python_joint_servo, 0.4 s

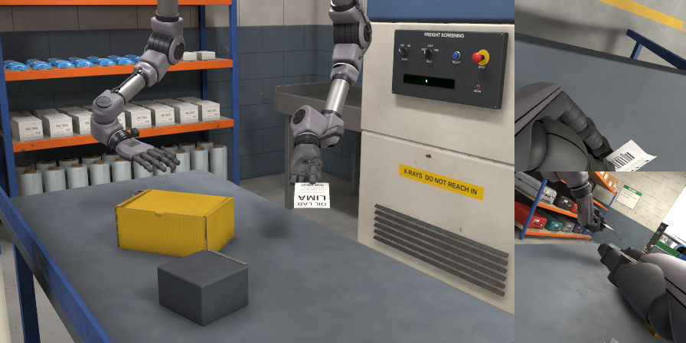R joints -20 15 85 79 -75 -100, 194 -178 61, -6 41 -91, 22 90 38, 29, tips 55 104 75, 30 143 97, 5 153 102, -20 145 98, -44 122 85. L joints -41 2 82 -116 -21 -45, 226 303 124, 91 41 0, 0 0 100, 0, tips 15 -41 124, 21 -51 126, 5 -52 124, -12 -43 57, -28 -40 52. Torso joints 704. Base. Camera 1441 849 505, -84 -48 -26, -49 87 -1
right.servo_j([-0.349, 0.263, 1.485, 1.384, -1.304, -1.753])
right.gripper.move(0.029)
right.move_thumb(0.055, 0.104, 0.075)
right.move_index(0.030, 0.143, 0.097)
right.move_middle(0.005, 0.153, 0.102)
right.move_ring(-0.020, 0.145, 0.098)
right.move_little(-0.044, 0.122, 0.085)
left.servo_j([-0.722, 0.037, 1.426, -2.018, -0.366, -0.790])
left.gripper.move(0.000)
left.move_thumb(0.015, -0.041, 0.124)
left.move_index(0.021, -0.051, 0.126)
left.move_middle(0.005, -0.052, 0.124)
left.move_ring(-0.012, -0.043, 0.057)
left.move_little(-0.028, -0.040, 0.052)
torso.move(0.704)
base.move(0.000, 0.000, 0.000)

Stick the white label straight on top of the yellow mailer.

right.servo_j([-0.349, 0.264, 1.484, 1.387, -1.304, -1.753])
right.move_index(0.030, 0.144, 0.097)
right.move_little(-0.045, 0.122, 0.085)
left.servo_j([-0.721, 0.035, 1.424, -2.018, -0.369, -0.791])
left.move_thumb(0.017, -0.056, 0.119)
left.move_index(0.020, -0.042, 0.122)
left.move_middle(0.005, -0.049, 0.122)
left.move_ring(-0.012, -0.043, 0.056)
left.move_little(-0.027, -0.040, 0.052)
base.move(-0.020, -0.090, 0.225)
